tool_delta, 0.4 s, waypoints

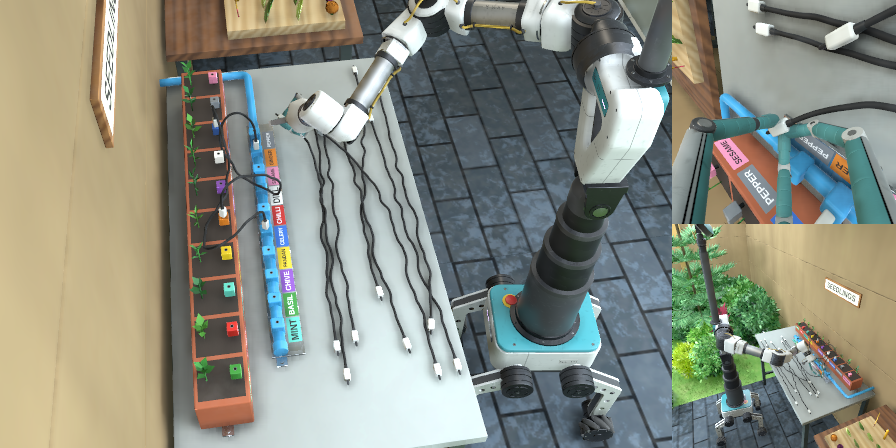R -139 1441 1496, -36 70 62, -26 57 -78, 9, tips 0 -13 198, -3 8 194, -9 5 197. Base. Camera 2294, 0 78 62, 100 0 0

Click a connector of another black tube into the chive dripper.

R498500500500500500535t500532485i477476482m538478479
